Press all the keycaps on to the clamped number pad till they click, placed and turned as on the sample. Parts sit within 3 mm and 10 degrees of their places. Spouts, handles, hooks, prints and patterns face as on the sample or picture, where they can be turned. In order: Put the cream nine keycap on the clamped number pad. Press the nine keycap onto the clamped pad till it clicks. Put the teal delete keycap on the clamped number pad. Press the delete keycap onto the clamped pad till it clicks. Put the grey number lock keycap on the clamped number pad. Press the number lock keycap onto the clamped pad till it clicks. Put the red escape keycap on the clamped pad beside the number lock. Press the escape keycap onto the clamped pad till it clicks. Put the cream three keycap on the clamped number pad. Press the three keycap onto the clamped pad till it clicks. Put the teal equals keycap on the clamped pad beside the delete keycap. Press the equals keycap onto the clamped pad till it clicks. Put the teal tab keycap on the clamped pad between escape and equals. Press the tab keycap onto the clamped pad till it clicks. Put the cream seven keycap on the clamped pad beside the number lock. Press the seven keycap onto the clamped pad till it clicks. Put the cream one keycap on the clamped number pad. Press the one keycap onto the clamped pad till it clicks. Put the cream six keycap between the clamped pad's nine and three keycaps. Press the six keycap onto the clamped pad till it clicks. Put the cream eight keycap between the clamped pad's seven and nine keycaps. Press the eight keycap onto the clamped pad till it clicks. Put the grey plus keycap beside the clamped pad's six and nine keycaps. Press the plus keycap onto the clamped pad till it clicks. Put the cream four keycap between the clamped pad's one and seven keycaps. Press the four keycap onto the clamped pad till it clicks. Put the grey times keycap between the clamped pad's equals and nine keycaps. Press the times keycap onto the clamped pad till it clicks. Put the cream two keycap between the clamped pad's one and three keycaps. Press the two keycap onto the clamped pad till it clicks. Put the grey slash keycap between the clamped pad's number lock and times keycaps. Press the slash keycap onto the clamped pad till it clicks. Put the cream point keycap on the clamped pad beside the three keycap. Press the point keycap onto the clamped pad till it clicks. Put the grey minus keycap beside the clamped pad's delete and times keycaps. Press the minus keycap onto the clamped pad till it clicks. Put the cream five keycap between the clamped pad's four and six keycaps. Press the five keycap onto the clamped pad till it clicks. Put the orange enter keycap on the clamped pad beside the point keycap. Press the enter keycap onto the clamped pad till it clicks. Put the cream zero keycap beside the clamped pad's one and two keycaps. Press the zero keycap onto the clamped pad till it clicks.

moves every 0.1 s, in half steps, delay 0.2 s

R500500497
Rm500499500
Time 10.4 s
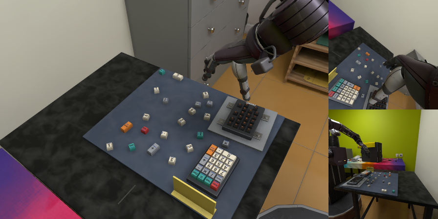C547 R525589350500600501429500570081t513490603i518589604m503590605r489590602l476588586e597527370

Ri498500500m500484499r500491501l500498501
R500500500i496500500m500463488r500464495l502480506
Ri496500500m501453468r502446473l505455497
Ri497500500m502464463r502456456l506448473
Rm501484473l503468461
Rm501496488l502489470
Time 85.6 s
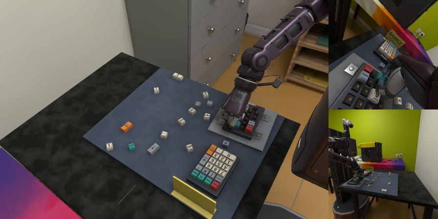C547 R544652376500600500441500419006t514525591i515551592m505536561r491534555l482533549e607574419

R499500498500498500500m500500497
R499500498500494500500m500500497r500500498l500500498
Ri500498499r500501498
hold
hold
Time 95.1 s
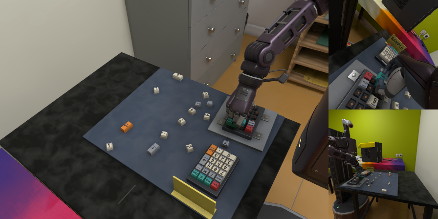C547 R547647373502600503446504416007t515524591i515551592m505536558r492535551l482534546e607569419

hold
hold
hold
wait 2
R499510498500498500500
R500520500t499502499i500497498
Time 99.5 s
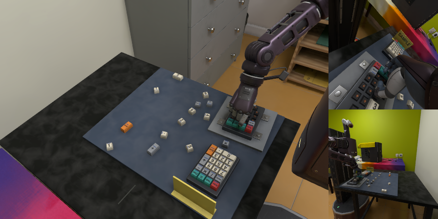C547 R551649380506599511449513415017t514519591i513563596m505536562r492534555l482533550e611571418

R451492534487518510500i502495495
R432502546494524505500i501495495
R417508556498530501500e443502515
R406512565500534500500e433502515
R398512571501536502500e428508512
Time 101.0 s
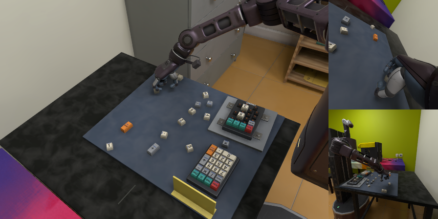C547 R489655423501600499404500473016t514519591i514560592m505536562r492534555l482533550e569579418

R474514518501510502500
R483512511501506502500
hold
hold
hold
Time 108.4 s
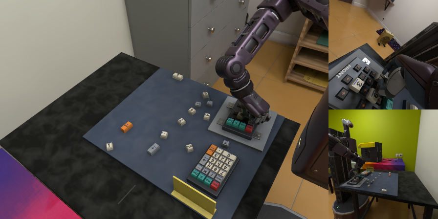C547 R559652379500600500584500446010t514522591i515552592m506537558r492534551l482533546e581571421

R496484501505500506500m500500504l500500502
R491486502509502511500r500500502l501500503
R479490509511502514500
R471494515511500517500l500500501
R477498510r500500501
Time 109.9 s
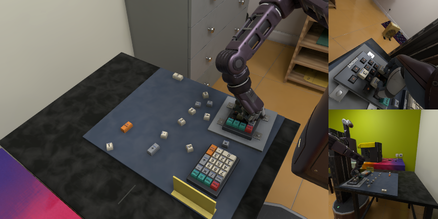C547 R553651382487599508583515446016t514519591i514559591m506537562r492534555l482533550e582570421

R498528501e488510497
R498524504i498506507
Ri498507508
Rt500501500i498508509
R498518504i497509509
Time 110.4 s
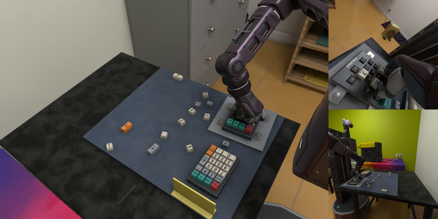C547 R553652381488599507583514446015t514519590i515555586m506537562r492534555l482533550e581570421

R497500505t499501500i497511510
R494478505501500502500i497512510
R490474500495504494500i498511507
R482476497492510486500
R461482493489522486500t501500500i501497497
R441490490490534487500i501493495
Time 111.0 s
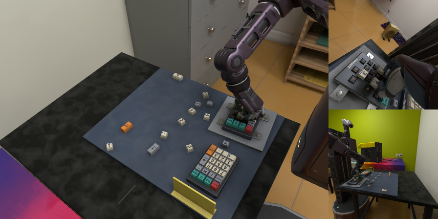C547 R552649382490599506583511445019t513520590i513565597m506537562r492534555l482533550e581569421

R419500488495550494500
R404506485500560500500e454508490
R391508482502568503500i500499499e456508489
R383508481505574503500e450508486
R379508479508576504500
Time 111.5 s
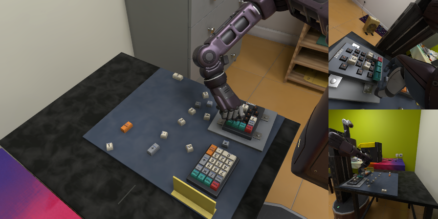C547 R536647380500600501559501419016t514520590i514560592m506537562r492534555l482533550e571570420

R379508479510576503500
R379508479511576501500
R379508479511576501500e435494470
R376508479511578501500e422490460
R376508479510578500500e420484451
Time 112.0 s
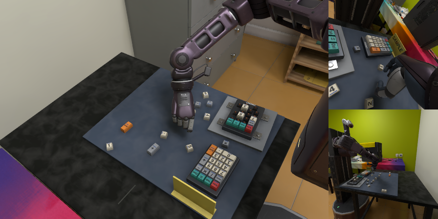C547 R505649375502600508496508400016t514520590i514560592m506537562r492534555l482533550e556572415

R377508480509576498500e417488441
R378508482508574497500e416494429
R385508481506572498500e428508429
R395508484504566502500e442524434
R409512485499558506500e460538443
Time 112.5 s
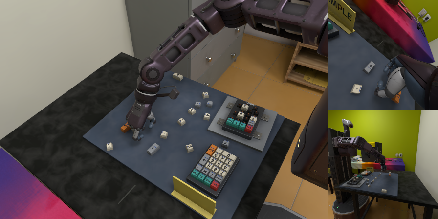C547 R472652370512599511434517427016t514520590i514560592m506537562r492534555l482533550e535570400

R424516489497548510500e470538450
R441520493495540517500e483536465
R455520495496530521500e494530479
R471518495498520520500e498524488
R482514497497512515500
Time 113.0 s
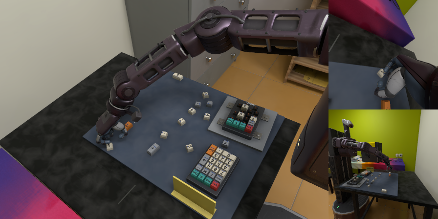C547 R450656366511599503406512467016t514520590i514560592m506537562r492534555l482533550e524579386

R492508499
R497502500500502503500
hold
hold
hold
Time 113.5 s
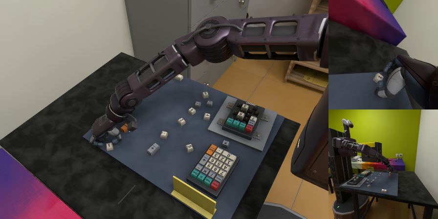C547 R445659366501600500403501477016t514520590i514560592m506537562r492534555l482533550e524583384

R502500499
R503500498
hold
hold
hold
R502508499t500510500i501489500
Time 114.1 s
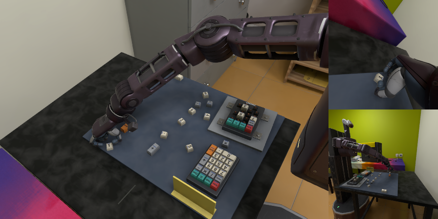C547 R445659366501600500403501478016t514520590i514560592m506537562r492534555l482533550e524583384

R502516499t500502499i501497499r499500499
R503514498t500502500i500496500r499500500
Rt500499500i500499500
Rt500499500i501496500m500500499r500500499l501500499
Rt500503500i500495500m500500501r500500501l501500501
Rt500504500i500496500
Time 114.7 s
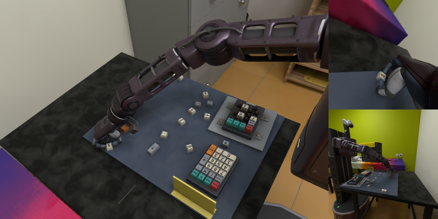C547 R445661366501600500403501478009t514524590i515554592m506537562r491534555l482533550e524585384

Rt500501500i499500500r500500501l500500501
Rt500502499i500497498m500500499r500500499l500500499
Ri501497498m500500497r500500497l500500498
Ri501496498
Rt501503499m500500497r500500498l500500498
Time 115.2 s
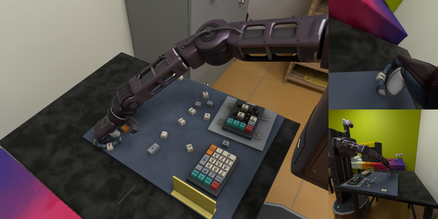C547 R445661366501600500403501478007t514524591i515552592m506537562r491534556l482533550e524585384

Rr500500498l500500498
Rm500500498
R499498498
hold
hold
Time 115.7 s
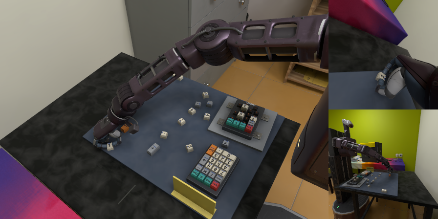C547 R445661366501600500403501478007t515524591i515551592m506537558r491534552l482533547e524585384

R500498497
hold
hold
R502490499
R502480499
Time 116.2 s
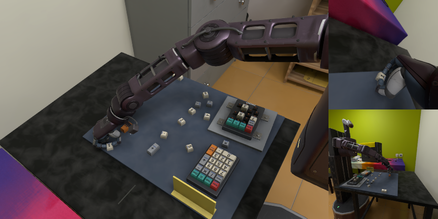C547 R445661366501600500403501478007t515524591i515551592m506537558r491534552l482533547e524585383

R502468499
R500462500
R502466499
R500476497500498500500
hold
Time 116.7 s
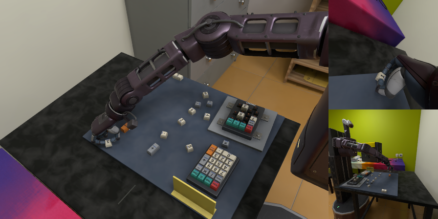C547 R445655366501600500403501478007t515524591i515551592m506537558r491534552l482533547e525580386

hold
hold
R502494499
R502484499e499480498
R500468497e498464497
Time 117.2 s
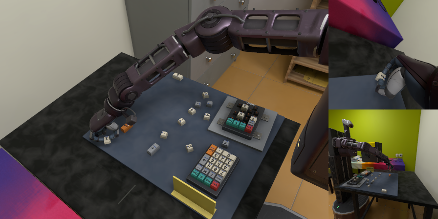C547 R445652366501600500403501477007t515524591i515551592m506537558r491534552l482533547e525578387

R500454497e499454498
R500446497e502452503
R500446500e502450503
R502454499e500456500
R502456499t499503498i500497499r500501499l500501499e500456500
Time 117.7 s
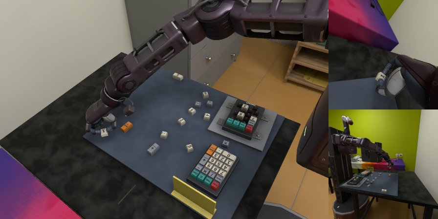C547 R445642366500600500403500477007t515524591i515551592m506537558r491534552l482533547e525569387

R500458497e502456499
R500458497e500458500
R500462497e500464500
R502470499e502470499
R502484499e500482497
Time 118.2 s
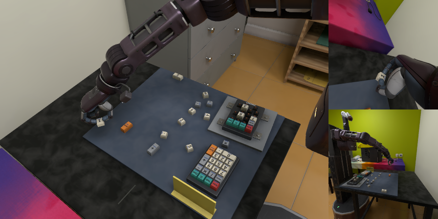C547 R445631366501600500403501477007t514525590i515552592m506537558r492535551l482534546e524557387

Re500494497
hold
hold
hold
R509490498501502502500
R520484502501504502500e514482524
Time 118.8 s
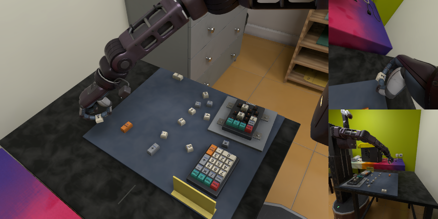C547 R445628366501600500403501477007t514525590i515552592m506537558r492535551l482534546e524553387

R538486506500506500500e527488540
R557496508500510500500e542498553
R580506513500514500500e558506564
R595512517500518500500
R606516518500520500500
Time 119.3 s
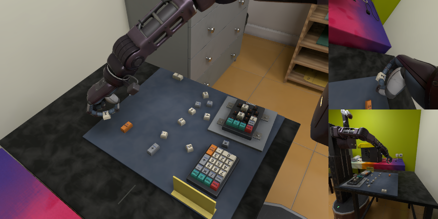C547 R452626367500600501402500481007t514525590i515552592m506537558r492535551l482534546e530550394

R615520519500522500500
R617520519499522498500
R617520519499522498500
R619520521502522499500e594524535
R620520519502522499500e596520528
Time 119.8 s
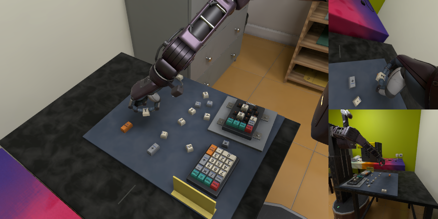C547 R480630373499600500400499500007t514525590i515552592m506537558r492535551l482534546e552557411

R620520519499522498500e601518522
R620520519499522498500e604516515
R619522521502522499500e604512509
R619522521502522499500e605506503
R616520520500522500500e604498496
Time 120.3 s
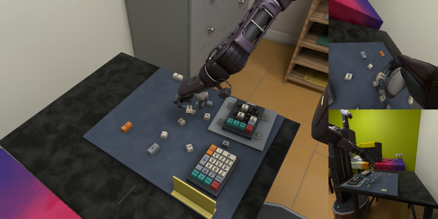C547 R511635379499600500402499521007t514525590i515552592m506537558r492535551l482534546e579563418

R616520520499522498500
R609520518500520497500t500502500i501496498
R601520517502518499500
R586520516500516500500
R572520514500514500500
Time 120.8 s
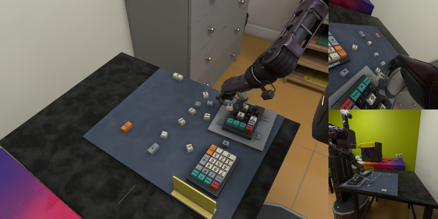C547 R542641385500600500408500540007t514525591i515552592m506537558r492535551l482534546e606562416

R560520511500512497500
R546518507500510497500
R531516504
R518514503500504500500
R507508502
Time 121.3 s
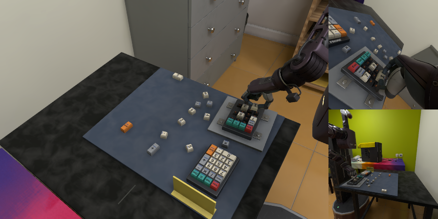C547 R561646388500600500414500550007t514524591i515551592m506537558r492535551l482534546e618559413

hold
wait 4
R497500500
hold
hold
hold
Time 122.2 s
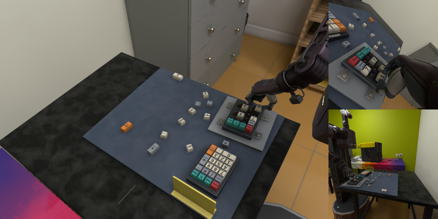C547 R563648389500600500415500552007t514524591i515551592m506537558r492535551l482534546e619559413

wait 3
R497512500500506500500
R497522500500510500500t500503498
R497522500500508500500i500497499l501500501
R498514501r500500501
R500506500t500502499m500500501
